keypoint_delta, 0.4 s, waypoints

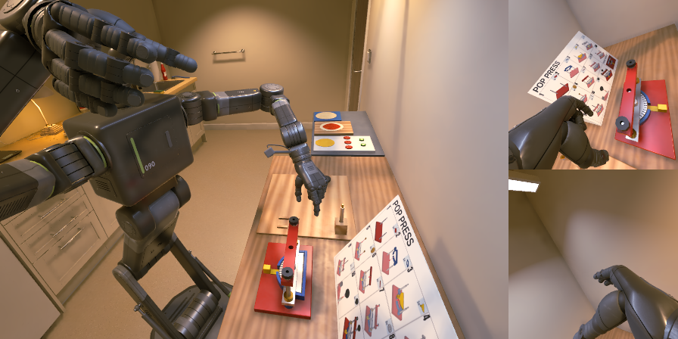R -83 31 262, 91 39 -11, -4 -18 -98, 96, tips 15 -12 123, 21 106 124, 4 106 125, -13 107 122, -28 104 102. L 114 529 663, -7 100 -3, -49 0 87, 46, tips 15 -6 124, 15 -90 126, 7 -44 75, -10 -40 66, -21 -39 60. Base. Camera 716, -5 50 86, 100 10 0

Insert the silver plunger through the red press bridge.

R500500500501500500501501500 L575509545485498452490497501t500489500i500515500m500500500r500500500l500500500 B500500500
